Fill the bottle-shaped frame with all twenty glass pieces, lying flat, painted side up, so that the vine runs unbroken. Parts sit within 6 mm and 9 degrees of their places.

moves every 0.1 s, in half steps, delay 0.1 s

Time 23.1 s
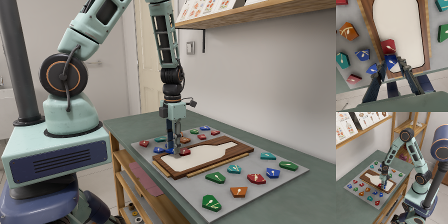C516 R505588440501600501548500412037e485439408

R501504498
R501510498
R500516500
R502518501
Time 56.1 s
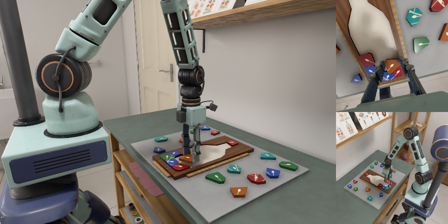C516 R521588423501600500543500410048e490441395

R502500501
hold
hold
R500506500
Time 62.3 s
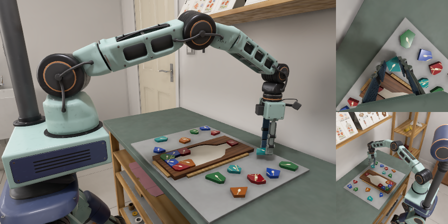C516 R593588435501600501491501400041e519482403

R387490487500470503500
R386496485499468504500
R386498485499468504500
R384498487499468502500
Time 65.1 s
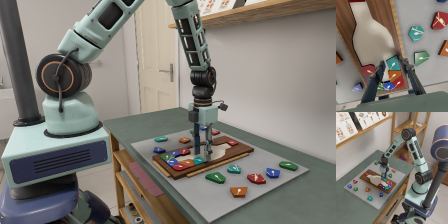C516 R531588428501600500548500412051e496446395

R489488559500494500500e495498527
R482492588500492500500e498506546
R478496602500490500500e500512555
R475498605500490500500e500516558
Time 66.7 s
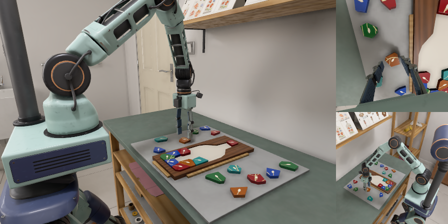C516 R520590481501600500563500422059e495456426

R500520500
R500524500
R500518500
R500510500
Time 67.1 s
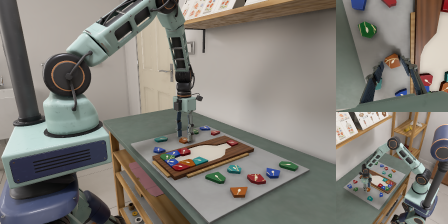C516 R520593481501600500562500422059e496458427

R500506500500500500484
hold
hold
hold
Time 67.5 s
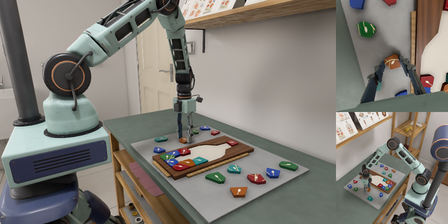C516 R520595481501600500562500422050e496459428

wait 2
R499498502
R500484500
R501470498500502500500
R501470490500512500500
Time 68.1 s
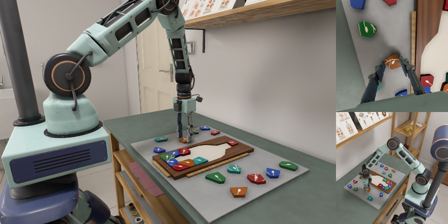C516 R520593481501600500562500422049e496458427

R501480477500526500500
R504486453500552500500
R505486433500574503500
R506488426502584501500
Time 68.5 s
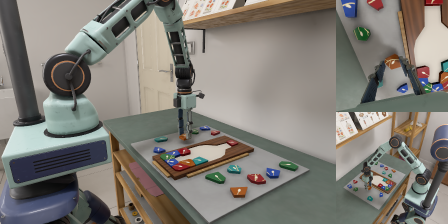C516 R520588476501600500544500410049e493453424

R507492424500586500500
R506494426497586500500e481474479
R508494427497584500500
R507498424499586502500
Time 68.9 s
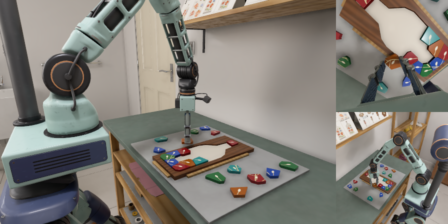C516 R521586460501600501481501402049e488446419

R506500426500586500500
R507502424498584499500
R506506429498580499500
R503508447500560500500
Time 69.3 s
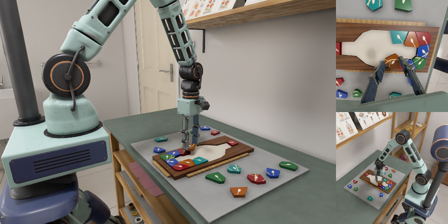C516 R523586443501600501426501433049e485442415

R502510467499538502500
R502506486497518500500
hold
R498500499
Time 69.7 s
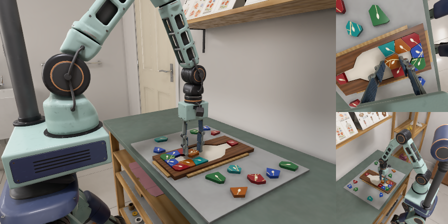C516 R524588435500600500408501461049e485442415

hold
hold
R502504501
R502510501
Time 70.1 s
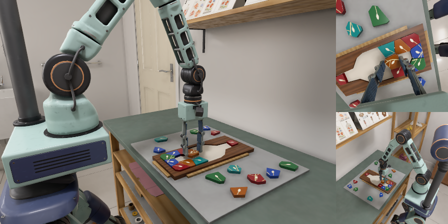C516 R524588435501600500408501461049e485442415

R500516500
R500518500
R500512500
R500506500500500500510
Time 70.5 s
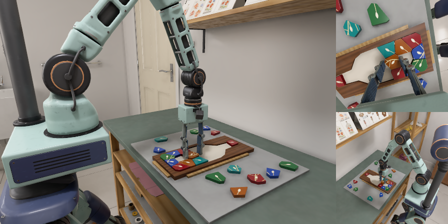C516 R524591435501600500408500460049e487444416

R500502500500500500507
R500500500
hold
hold
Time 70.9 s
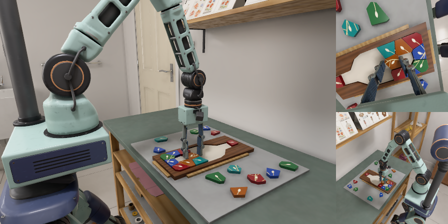C516 R524592435501600500408500460050e488444416

hold
R500498500
R500484500
R503472500500498500508
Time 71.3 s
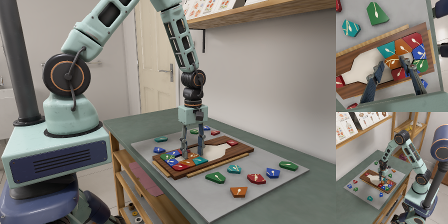C516 R524592435501600500408500460056e487444416

R517474496500490500500
R536484492500478500500
R571490485498458499500
R599492480498440499500
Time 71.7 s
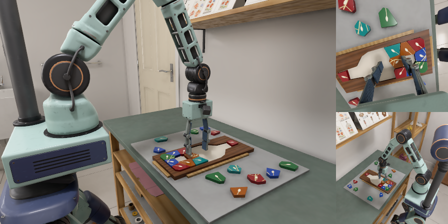C516 R529587434501600500414501449064e486442413

R616496476498430499500
R617498475498430499500e562542450
R616500476498430499500
R616500476500430497500
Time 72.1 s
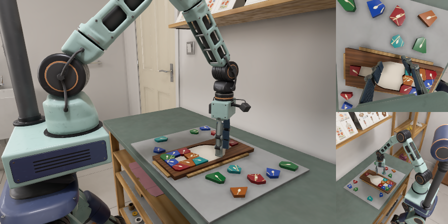C516 R554585428502600499450500413064e498450405

R616502476501430496500
R616502476501430496500
R614506475501430496500
R616508476501428496500
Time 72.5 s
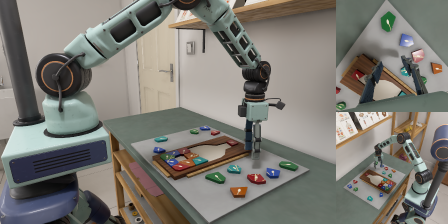C516 R579586423504600500501500400064e510463395

R615508478501430496500
R611510479501434496500
R584512483501450496500
R555514489501468496500
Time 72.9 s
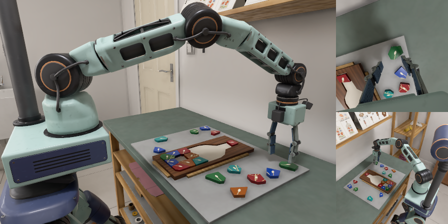C516 R603588418504600503549500413064e521484390

R528506498501484496500
hold
hold
hold
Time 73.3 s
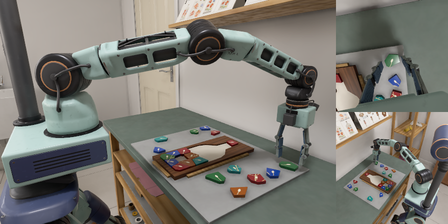C516 R608589417505600504558500419064e523494391

R500512500
R499524502
R500526503
R502518501
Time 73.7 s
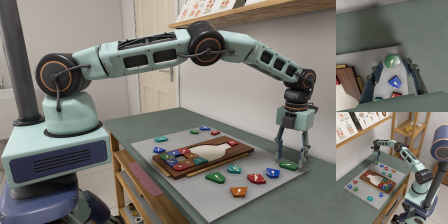C516 R608592417506600504558500419064e523495391

R500512500
R500506500500498500484
hold
R500500500500500500500
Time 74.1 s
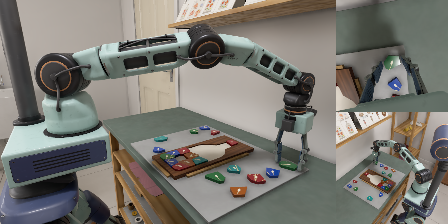C516 R608594417506600504559500419061e524497392

hold
R500496500
R500482500
R497468500
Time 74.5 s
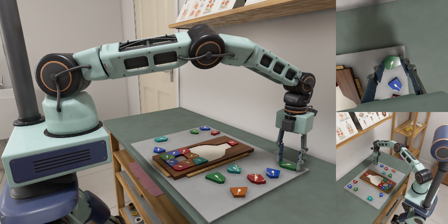C516 R608594417505600504558500419054e524497392

R485470503
R464482508500502500500
R433486516500504500500
R404486522500504500500e466402478
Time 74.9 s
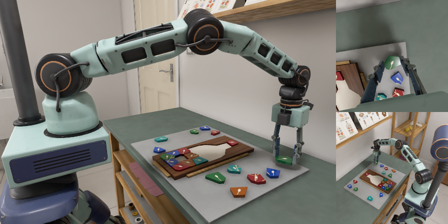C516 R602589418506600504557499418054e522488390

R388488522500506503500
R383492525500506503500
R384494524500506503500
R383496525500506503500
